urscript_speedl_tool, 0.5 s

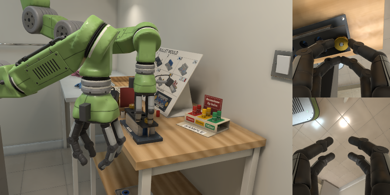R -98 272 480, 0 100 0, 94 0 -33, 28, tips 18 -22 147, 18 22 147, -18 22 147, -18 -22 147. L 1 271 731, 0 100 0, 10 0 -99, 20, tips 20 17 146, 18 -18 146, -18 -5 142, -18 5 142. Base. Camera 346, 1 26 96, 100 -4 0

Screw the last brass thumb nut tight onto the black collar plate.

speedl(in_tool([0.000, 0.000, 0.000, 0.00, 0.00, 0.00]), a=5) # right
rq_move(197) # right
set_thumb([0.000, 0.000, 0.000]) # right
set_index([0.000, 0.000, 0.000]) # right
set_middle([0.000, 0.000, 0.000]) # right
set_ring([0.000, 0.000, 0.000]) # right
speedl(in_tool([0.002, -0.006, 0.000, 0.01, 0.00, 0.30]), a=5) # left
rq_move(245) # left
set_thumb([0.000, 0.000, 0.000]) # left
set_index([0.002, 0.000, 0.000]) # left
set_middle([0.000, 0.000, 0.000]) # left
set_ring([0.000, 0.000, 0.000]) # left
set_base([0.000, 0.000, 0.000])
